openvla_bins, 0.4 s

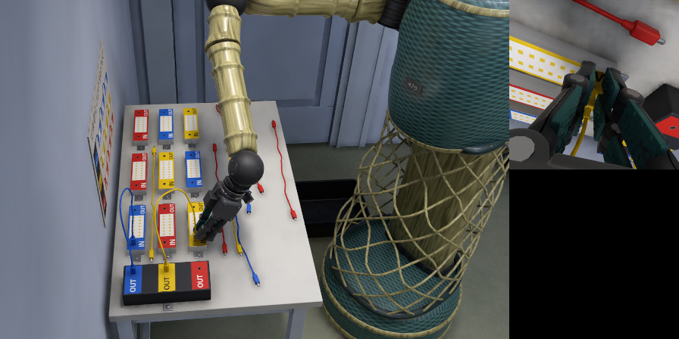R -129 162 1536, -47 71 52, 24 67 -70, 11. Camera 1219, 4 -73 -68

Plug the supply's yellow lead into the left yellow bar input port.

128 133 133 128 130 127 0
